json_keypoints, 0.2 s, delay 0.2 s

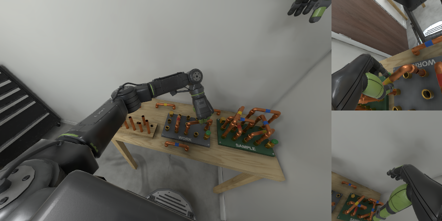R 552 -182 522, 0 0 -100, 100 -4 0, 96, tips 15 -12 123, 21 106 124, 4 106 125, -13 107 122, -28 104 102. L 477 -33 107, 13 -22 -97, 86 51 0, 4, tips 15 -32 124, 16 -58 125, 7 -45 63, -10 -43 56, -22 -42 51. Base. Camera 100 24 560, 64 22 -74, 32 -95 0
{"right": {"points": [552.2, -182.3, 641.8, 493.6, -180.3, 522.1, 609.5, -184.6, 521.5], "thumb": [15.0, -12.0, 123.1], "index": [21.1, 105.6, 124.2], "middle": [4.0, 106.3, 125.3], "ring": [-12.5, 106.7, 121.6], "little": [-28.2, 104.4, 102.2]}, "left": {"points": [461.7, -6.7, 222.9, 487.4, -26.9, 106.9, 466.7, -39.2, 106.9], "thumb": [15.2, -32.2, 123.9], "index": [16.4, -58.0, 125.3], "middle": [6.5, -44.6, 62.9], "ring": [-10.1, -43.4, 55.6], "little": [-22.2, -42.1, 50.9]}, "base": [0.0, 0.0, 0.000]}

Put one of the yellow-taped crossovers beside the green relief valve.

{"right": {"points": [551.9, -182.1, 641.9, 493.4, -180.3, 522.2, 609.3, -184.6, 521.6]}, "left": {"points": [461.2, -5.6, 221.6, 485.3, -26.9, 105.5, 468.2, -37.1, 105.5], "thumb": [18.2, -46.2, 119.9], "index": [18.4, -45.0, 121.3], "ring": [-10.2, -43.7, 55.3], "little": [-21.8, -42.1, 51.1]}, "base": [0.1, 0.0, 0.000]}
